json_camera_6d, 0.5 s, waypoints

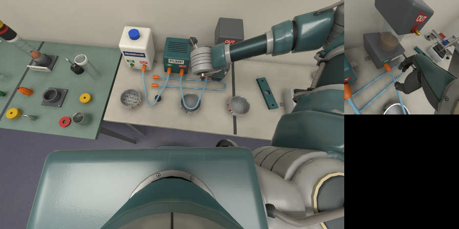R 177 -186 618, -5 19 98, 92 -37 12, 39, tips 15 20 124, 24 74 126, 7 74 125, -10 40 66, -21 39 60. Base. Camera 641, 0 -31 -95
{"arm": {"position": [0.177, -0.186, 0.618], "rotation": [-0.386, -0.910, 0.155, 0.921, -0.370, 0.120], "gripper": 0.039, "thumb": [0.015, 0.020, 0.124], "index": [0.024, 0.074, 0.126], "middle": [0.007, 0.074, 0.125], "ring": [-0.010, 0.040, 0.066], "little": [-0.021, 0.039, 0.060]}, "base": [0.000, 0.000, 0.000]}

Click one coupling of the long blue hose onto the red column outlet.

{"arm": {"position": [0.177, -0.186, 0.618], "rotation": [-0.385, -0.910, 0.155, 0.922, -0.369, 0.120], "gripper": 0.039, "thumb": [0.015, 0.020, 0.124], "index": [0.024, 0.073, 0.126], "middle": [0.007, 0.074, 0.125], "ring": [-0.010, 0.040, 0.066], "little": [-0.021, 0.039, 0.060]}, "base": [-0.029, -0.055, 0.045]}
